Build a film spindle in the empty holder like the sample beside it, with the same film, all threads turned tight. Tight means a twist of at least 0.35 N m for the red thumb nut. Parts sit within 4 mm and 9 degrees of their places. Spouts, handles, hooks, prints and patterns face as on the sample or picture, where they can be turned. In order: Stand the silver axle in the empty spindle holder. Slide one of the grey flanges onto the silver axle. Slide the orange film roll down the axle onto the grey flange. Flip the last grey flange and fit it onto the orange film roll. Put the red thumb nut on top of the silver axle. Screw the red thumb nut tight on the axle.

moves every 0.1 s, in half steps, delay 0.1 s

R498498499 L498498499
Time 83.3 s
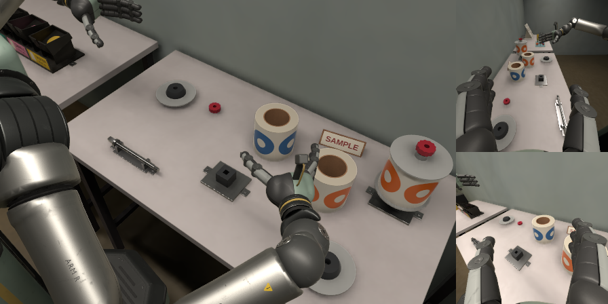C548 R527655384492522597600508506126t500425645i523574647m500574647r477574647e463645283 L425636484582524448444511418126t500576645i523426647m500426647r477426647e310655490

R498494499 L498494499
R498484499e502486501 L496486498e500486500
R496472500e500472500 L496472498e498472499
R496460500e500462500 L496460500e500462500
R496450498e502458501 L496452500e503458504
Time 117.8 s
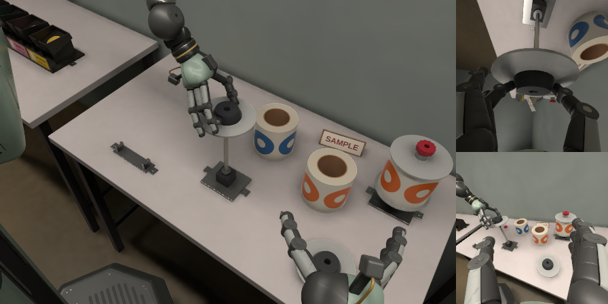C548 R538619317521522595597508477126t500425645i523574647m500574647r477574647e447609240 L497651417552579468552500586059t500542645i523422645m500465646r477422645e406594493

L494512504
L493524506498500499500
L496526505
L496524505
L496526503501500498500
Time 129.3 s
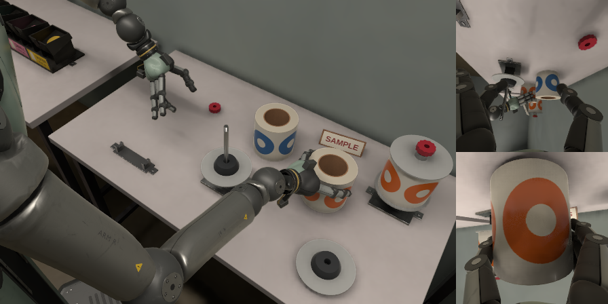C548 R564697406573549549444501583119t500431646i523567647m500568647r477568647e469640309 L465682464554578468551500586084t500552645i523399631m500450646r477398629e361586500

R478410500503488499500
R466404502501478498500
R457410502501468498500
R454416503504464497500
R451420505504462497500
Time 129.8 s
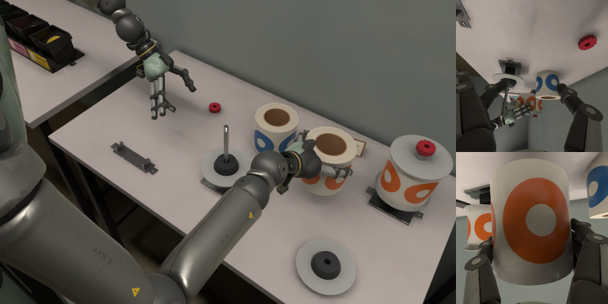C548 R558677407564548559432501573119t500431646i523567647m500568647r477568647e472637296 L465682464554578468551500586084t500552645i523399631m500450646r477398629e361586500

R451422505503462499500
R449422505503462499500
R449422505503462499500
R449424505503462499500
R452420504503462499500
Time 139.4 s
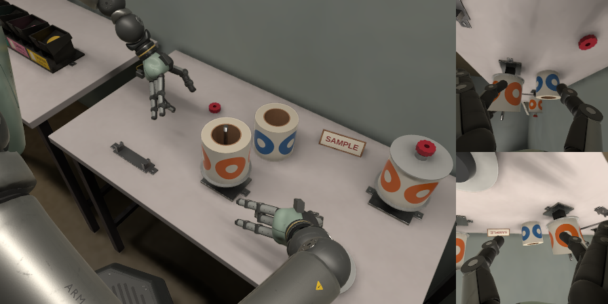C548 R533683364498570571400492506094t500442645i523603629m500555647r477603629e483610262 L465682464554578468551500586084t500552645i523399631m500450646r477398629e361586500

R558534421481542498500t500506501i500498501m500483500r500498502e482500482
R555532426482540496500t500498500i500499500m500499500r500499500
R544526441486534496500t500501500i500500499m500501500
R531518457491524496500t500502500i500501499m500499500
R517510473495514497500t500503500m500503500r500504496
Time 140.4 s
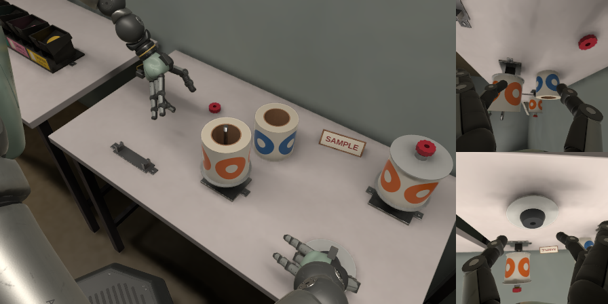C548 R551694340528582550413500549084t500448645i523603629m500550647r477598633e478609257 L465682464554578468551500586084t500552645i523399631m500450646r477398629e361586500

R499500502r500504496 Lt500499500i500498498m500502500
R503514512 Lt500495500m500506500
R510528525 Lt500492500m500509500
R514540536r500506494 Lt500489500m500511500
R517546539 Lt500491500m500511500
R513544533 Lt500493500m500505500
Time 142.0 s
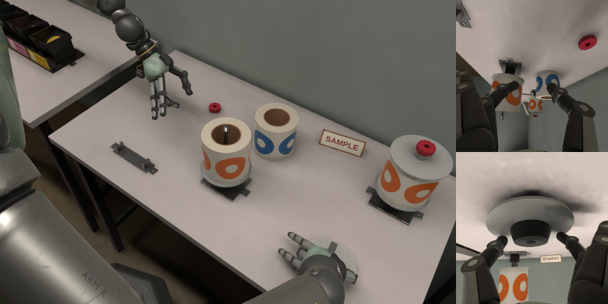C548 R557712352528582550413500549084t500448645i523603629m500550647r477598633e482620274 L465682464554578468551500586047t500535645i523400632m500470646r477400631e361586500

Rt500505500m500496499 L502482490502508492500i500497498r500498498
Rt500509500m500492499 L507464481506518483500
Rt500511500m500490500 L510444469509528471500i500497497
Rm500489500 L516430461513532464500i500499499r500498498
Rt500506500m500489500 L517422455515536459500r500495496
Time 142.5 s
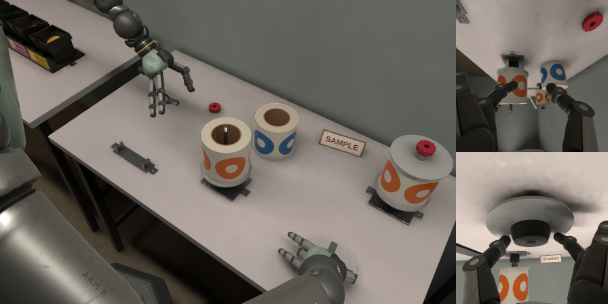C548 R557712352528582550413500549071t500455645i523603629m500543646r477598633e482620274 L467675460559572463561490579048t500534645i523398630m500468646r477402634e359584500

Rm500495500 L518420453516536457500
Rt500500501m500499500 L520418454517534455500
Rt500506500i500498501m500492499r500503497 L520420454518532453500
Rt500512499i500495504m500482497r500500499 L520422454520528454500r500498498
Rt500516497i500494505m500476495r500497502 L520420454521526452500
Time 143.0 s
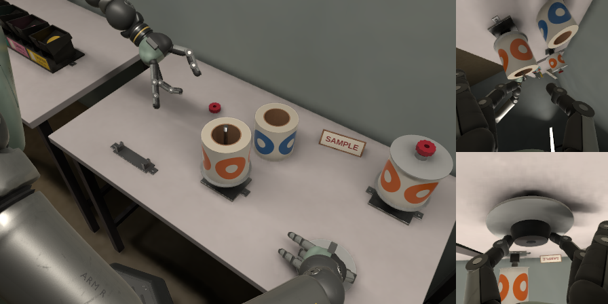C548 R557711352528582550413500549060t500459645i523602630m500537646r477598633e482620274 L473653448571552452571452552048t500534645i523398629m500468646r477399631e355580500

R499496497i500494505r500496503 L519422456521524452500
R499494497t500518497i500494505m500476494r500496503 L516426457520522454500r500498498
R498488499i500494505 L513440464515516463500r500497497
R498480499i500493505r500499500 L509460476510510474500
R497464501i500493504 L504476486506506483500
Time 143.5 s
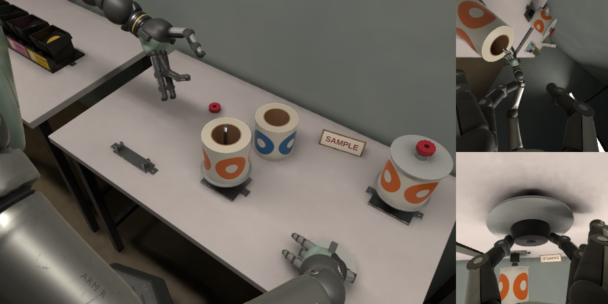C548 R557710351528582550413500549056t500461645i523594636m500535646r477589640e482620273 L478633436577530443551418527048t500534645i523398629m500468646r477400631e355580500

R496446505502500501500 L501486494502504490500
R489426510507500503500i500495503r500502498 L497494496
R478414518515498505500i500493503
R467412531523496509500
R458414542530496512500
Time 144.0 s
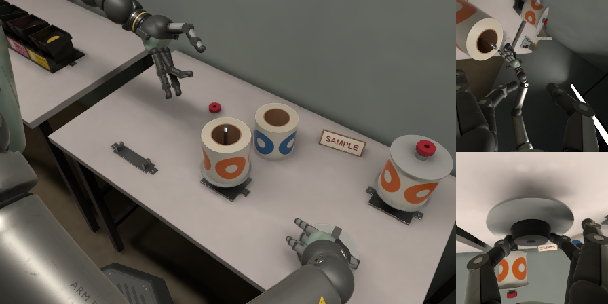C548 R555694354526579555413495549056t500461645i523584642m500535646r477584643e482615266 L479629434577525441545414522048t500534645i523398629m500468646r477399631e355581500

R453416548534496512500i500496502
R450418549536494513500
R450418549536494513500
R451420547536496513500
R450422549536496513500
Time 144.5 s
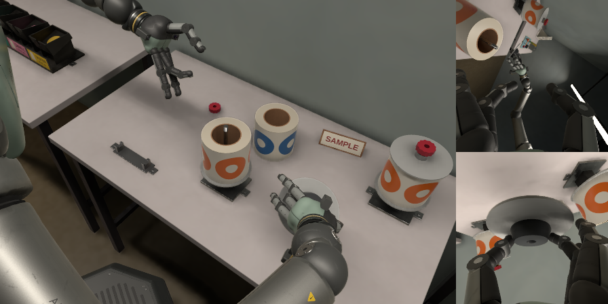C548 R542671367516562577413471540056t500461645i523578645m500535646r477584643e478612260 L479629434577525441545414523048t500534645i523398629m500468646r477399631e355581500

R450424549536494513500
R449430551536494513500
R449438551536496513500
R449446551537496511500
R447456550537496511500
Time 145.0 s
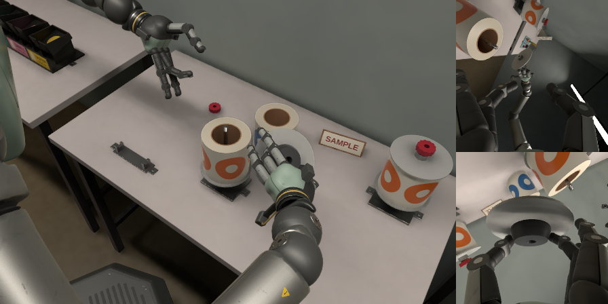C548 R529651382506534594417450524056t500461645i523577645m500535646r477584643e472617259 L479629434577525441545414523048t500534645i523398629m500468646r477399631e355581500

R450466549536496513500
R450472549536496513500
R449478551534496512500
R448482553534494512500
R446482552536494513500
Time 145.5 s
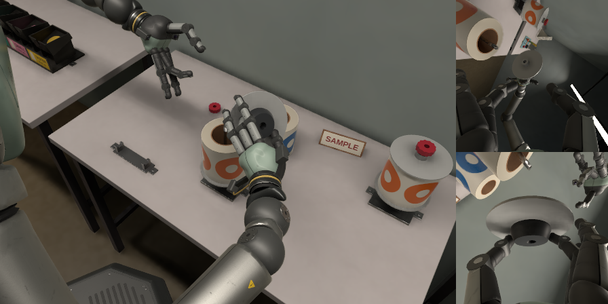C548 R515641396501501600423436501056t500461645i523577645m500535646r477584643e463629267 L479629434577525441545414523048t500534645i523398629m500468646r477399631e355581500

R449482551536496513500
R448484553536496513500
R450484549534496512500
R459486540529498509500
R472490526519498507500
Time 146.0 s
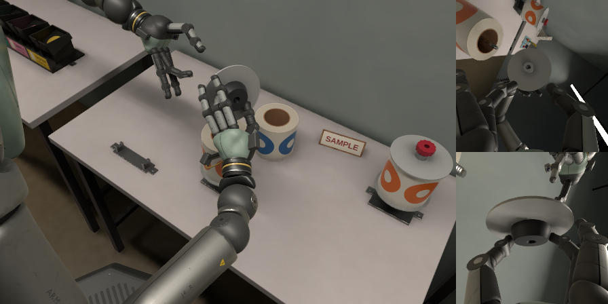C548 R501636411498468595432431475056t500461645i523577645m500535646r477584643e454641282 L479629435577525441545414523048t500534645i523398629m500468646r477399631e355581500

R482494514511498505500
R491494505
hold
R499498497
hold
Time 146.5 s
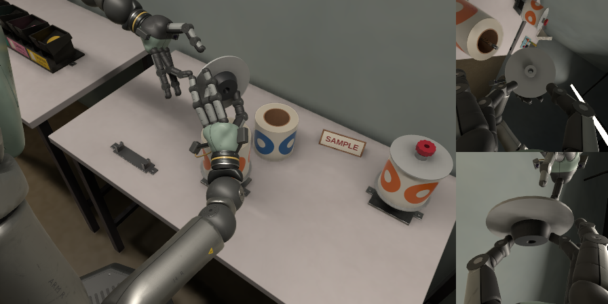C548 R497634415499459591435431468056t500461645i523577645m500535646r477584643e451644288 L479629435577525441545414523048t500534645i523398629m500468646r477399631e355581500

L499498497
L502500496
L514504485e521510503
L526510473e537524502
L536516466500498500500e545536499
R499498497503500499500 L540518462e548542496
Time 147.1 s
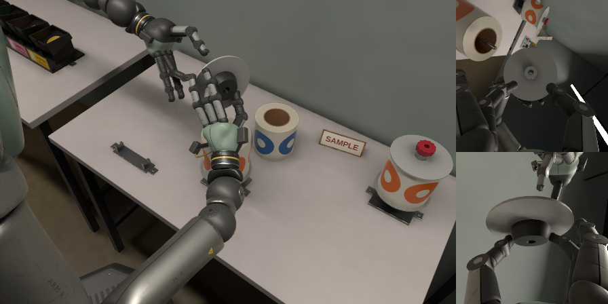C548 R497634415499459591435431468056t500461645i523577645m500535646r477584643e451644288 L482630432577525441545414523048t500534645i523398629m500468646r477399631e359583500

L536514466e546534496
R499498497500500500500 L527512471
L521508479
L518506482
L510502487
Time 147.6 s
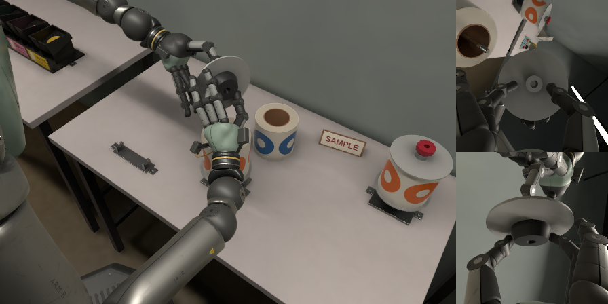C548 R497634415499458591435431468056t500461645i523577645m500535646r477584643e451644288 L491635424577525442545414523048t500534645i523398629m500468646r477399631e370592499

L505500494
hold
hold
hold
L499498497498500499500t500496500m500503500r500498498
Lt500493500m500506500
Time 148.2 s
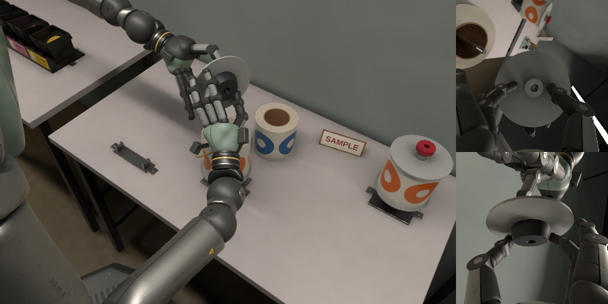C548 R497634415499458591435431468056t500461645i523577645m500535646r477584643e451644288 L493635423577525442545414523048t500534645i523398629m500468646r477399631e372593499

Lt500490500m500510500
Lt500488500m500511500
Lt500496499m500505499
L497500496t500491497i500504504m500512496r500500499
Lt500485494i500506505m500520491r500503502
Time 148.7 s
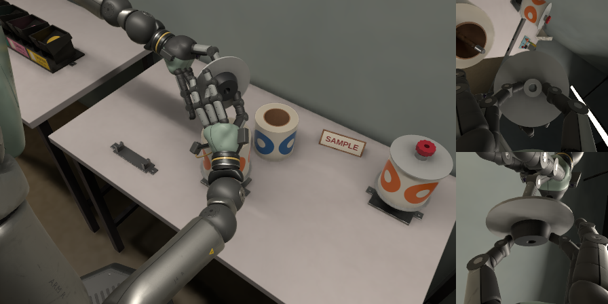C548 R497634415499458591435431468056t500461645i523577645m500535646r477584643e451644288 L493635423578524442545414524029t500525645i523398629m500478646r477400632e372593499

Lt500482493i500506505m500523490r500506504
Lt500481493i500506505m500524490r500505504
Li500506505r500503502
Li500507505m500523491r500501501
hold
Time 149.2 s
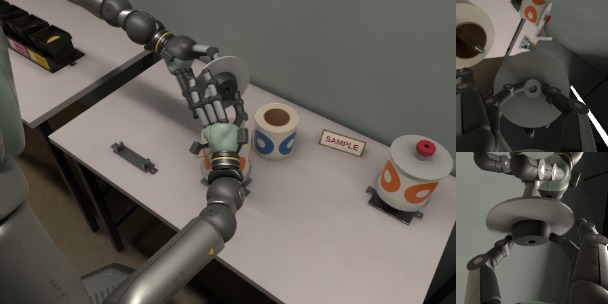C548 R497634415499458591435431468056t500461645i523577645m500535646r477584643e451644288 L493635423578524442545414524024t500523644i523405636m500481645r477410639e372594499

Lr500502501
Rt500509499m500487498r500503498 Li500504502r500501501
R499498497t500501500m500499500r500501500 Li500504503r500501501
R499498497503500499500t500499500m500501500 Li500505503r500502501
Rt500499500 Lr500501500
R498498499t500499500 Li500500499
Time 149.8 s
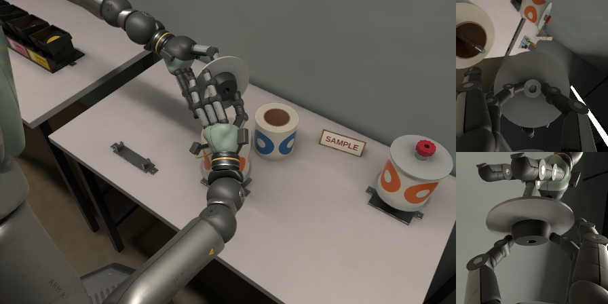C548 R497634415498458591435432467059t500460645i523577645m500537647r477584643e451644288 L493635423578524442545414524024t500523644i523414642m500481645r477412640e372594499

Rt500499500i500502499m500501500 Li500500499
R497502488t500495500i500506497m500506500r500504497 Li500502501
R499512469t500491500i500514492m500510500r500511493 Li500505503m500524490
R500522449t500489500i500514492m500512500
R501528434i500513492r500511492
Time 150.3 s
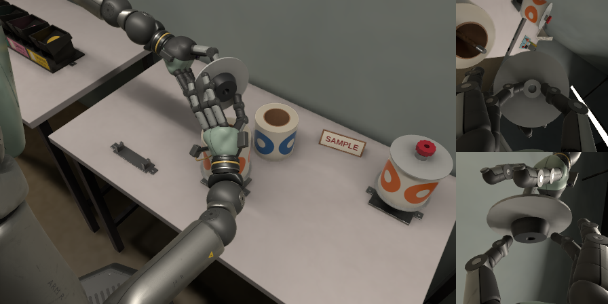C548 R497636412498457590435432467068t500456645i523583642m500542647r477588641e451643286 L493635423578524442545414524024t500522644i523418643m500481645r477417643e372594499

R497530423500502500500t500496500i500511493r500508493
R494528420500506500500i500509493r500507494
R487520416500516500500i500507494r500505495e442488450 L498498499504502500500
R476508411503530499500 L499498497512506499500
R469500408503538499500r500502498 L499496497520510496500
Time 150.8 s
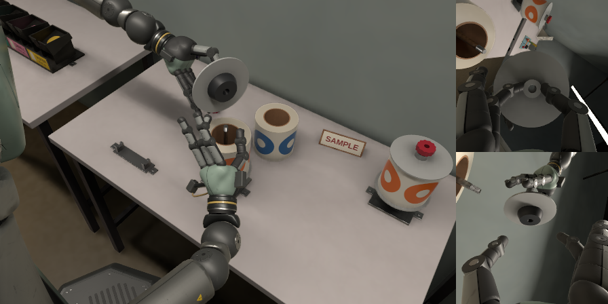C548 R497643392504458591433432471083t500449645i523599633m500550647r477600631e442639272 L493635422577525441545414522024t500522644i523421645m500481645r477417643e372593499

R468500405502540501500 L501496498525516494500
R472500418500536500500 L502498496529518494500
R480500440500528500500 L504500495531520495500
R489498462502518501500 L504500495531520495500
R494498480502510501500 L504498495529520494500
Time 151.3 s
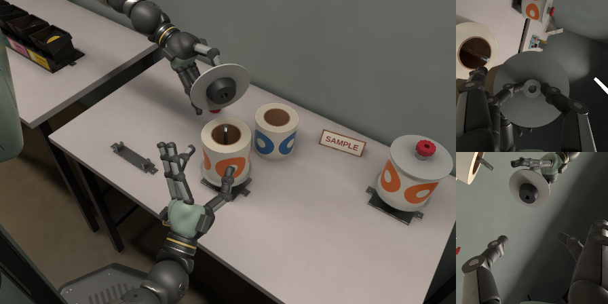C548 R490643370533458585427432495084t500449645i523599633m500550647r477602629e414632261 L493635422570536438542409494024t500522644i523421645m500481645r477417643e377590500

R496500489 L504498497532520493500
L503498495532520493500
L501496494531520495500
L501496494531518495500
L501498494532518493500
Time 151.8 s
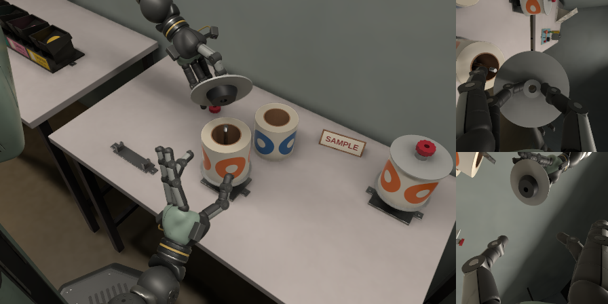C548 R490643367537458583427431498084t500449645i523599633m500550647r477602629e410631260 L494636421560551438532414461024t500522644i523421645m500481645r477417643e384586501

L501500494530520492500
L503500495529520494500
L503502495531520495500
L501504494532518493500
L501504494532518493500
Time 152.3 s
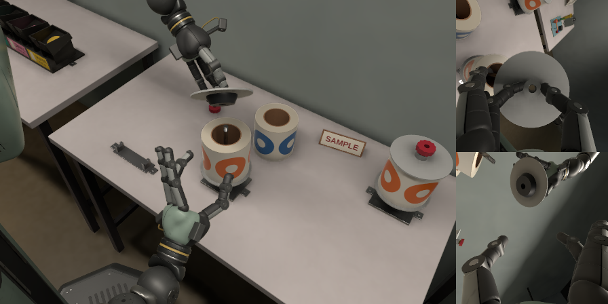C548 R490643367537458583427431497084t500449645i523599633m500550647r477602629e410631260 L495637421553564445516428432024t500522644i523421645m500481645r477417643e393582501

L501504494531520495500e540476495
L501506494531520495500
L502506492532520493500
L502506492532520493500
L501508494531518495500
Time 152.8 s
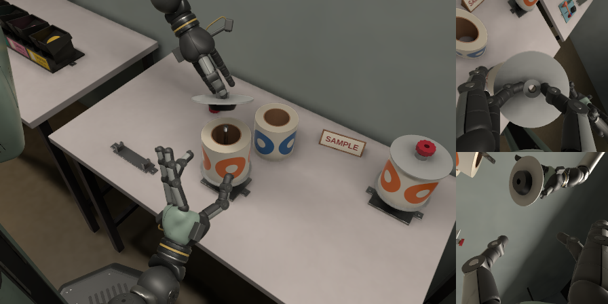C548 R490643367537458583427431497084t500449645i523599633m500550647r477602629e410631260 L496639420548576456497452413024t500522644i523421645m500481645r477417643e403577499

L499508493531518495500
L499506493529518494500
L499508493532520493500
L500508496532520493500
L500510496529518494500
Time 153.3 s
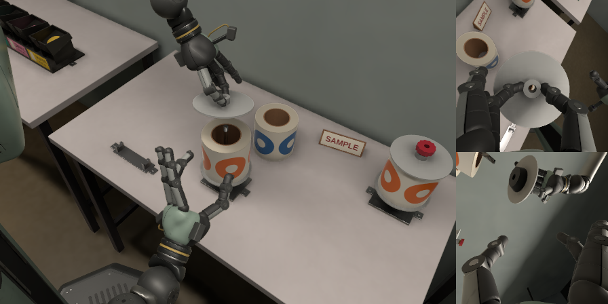C548 R490643367537458583427431497084t500449645i523599633m500550647r477602629e410631260 L496642419546584472478480404024t500522644i523421645m500481645r477417643e414573495

L500518496524514496500
L498532495514508498500
L498534499507504499500
L496522500503502499500
L497508501
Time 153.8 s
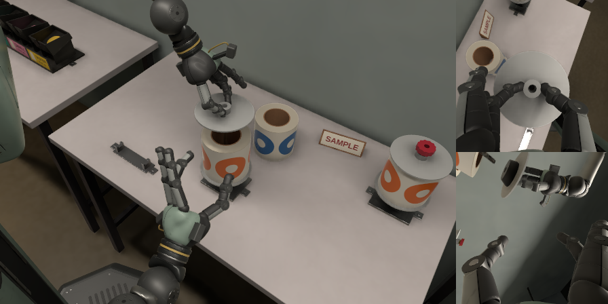C548 R490643366537458583427431497084t500449645i523599633m500550647r477602629e410631260 L497648418547587482467499406024t500522644i523421645m500481645r477417643e421573491

hold
hold
hold
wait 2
L496498503
hold
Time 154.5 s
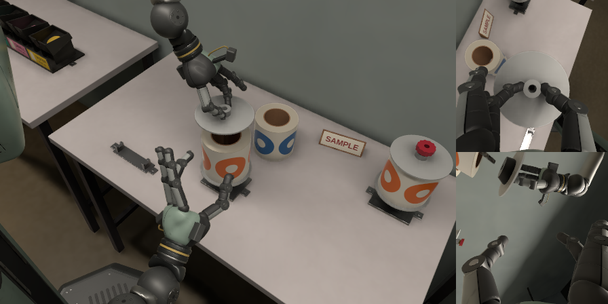C548 R490643367537458583427431497084t500449645i523599633m500550647r477602629e410631260 L497650418547587482466499406024t500522644i523421645m500481645r477417643e420574491

hold
hold
L501510498503500499500
L504524497505500498500
L501528498
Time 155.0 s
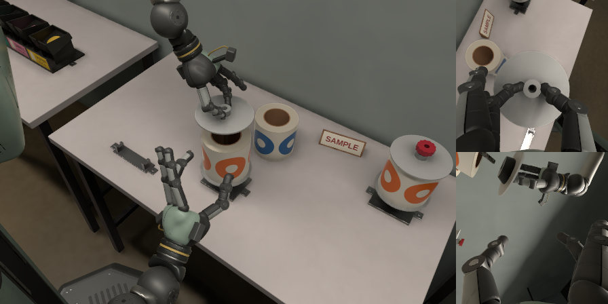C548 R490643367537458583427431497084t500449645i523599633m500550647r477602629e410631260 L497651418547587483466500406024t500522644i523421645m500481645r477417643e420574491

L498526499
L497526501
L497528501
L498530499
L498532499
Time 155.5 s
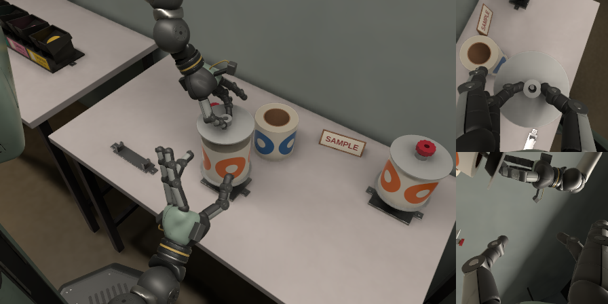C548 R490643367537458583427431497084t500449645i523599633m500550647r477602629e410631260 L498659418547587484466501406024t500522644i523421645m500481645r477417643e421579490

L498530499
L498524499
L496520500
L497516501
L497510501
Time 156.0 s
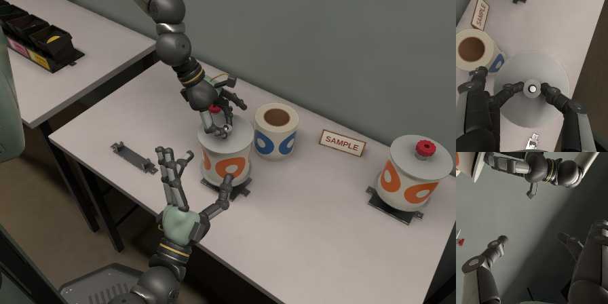C548 R490643367537458583427431497084t500449645i523599633m500550647r477602629e410631260 L498667418547587484466501406024t500522644i523421645m500481645r477417643e420584489

L496506500502500501500
hold
hold
L497506501
hold
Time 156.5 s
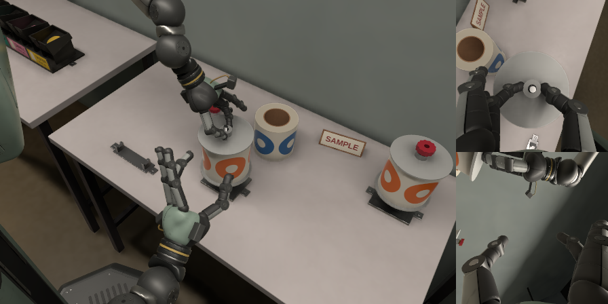C548 R490643367537458583427431497084t500449645i523599633m500550647r477602629e410631260 L498667418548587484466501406024t500522644i523421645m500481645r477417643e420584489

Lt500487496i500499499m500519492r500496497
L498502499t500496499i500499500m500507498r500498499
L496500498500500500500t500501500i500500501m500500501r500499500
L498498499i500501500m500499500
Lt500501500
Lt500501500i500500499
L496496500t500503500i500495497m500497500r500497498
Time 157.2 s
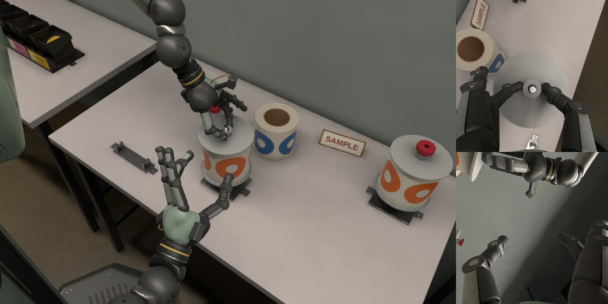C548 R490643367537458583427431497084t500449645i523599633m500550647r477602629e410631260 L498667418548587484466501406028t500524644i523422646m500479646r477416643e420584489

L486480502t500508500i500489494m500491500r500492495
L477460507t500512501i500486492m500486501r500487491e490472513
L469442514t500512501i500487491m500487501r500487491e482460518
L466432524501498503500i500488491r500491493
L472428540500494509500t500505500i500490492r500493494
